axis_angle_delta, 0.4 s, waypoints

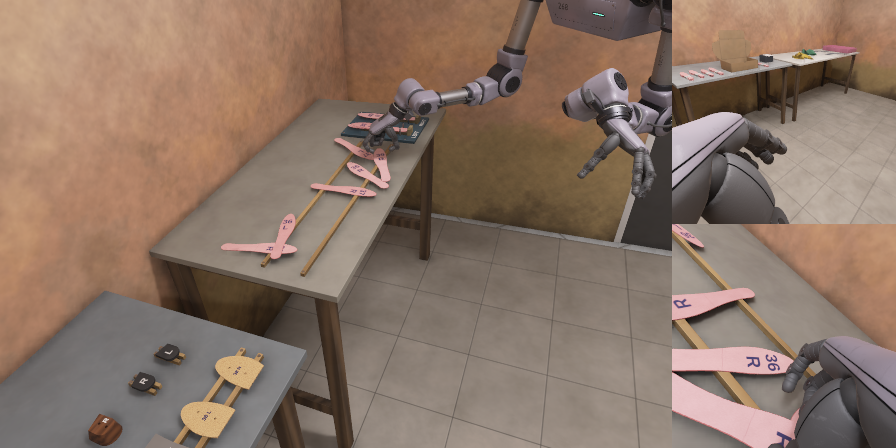R 523 -321 853, 2 7 -100, 89 -45 -2, 30, tips 16 15 108, 24 78 109, 5 43 74, -11 40 66, -27 38 59. L 328 399 1053, 58 21 -79, 27 -96 -5, 96, tips 15 12 123, 26 -105 124, 5 -106 125, -16 -106 122, -40 -102 103. Base. Camera 1152 1017 1628, -25 -77 -58, -93 37 -9

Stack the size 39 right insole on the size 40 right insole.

right position: 0.2 0.0 -4.6; rotation: -0.02 0.50 -0.87 1.0; gripper: 3.0; thumb: 0.0 0.0 0.0; index: 0.0 -0.1 0.0; middle: 0.0 0.0 0.0; ring: 0.0 0.0 0.0; little: 0.0 0.0 0.0
left position: 0.0 0.0 0.0
base: 0.0 0.0 0.0
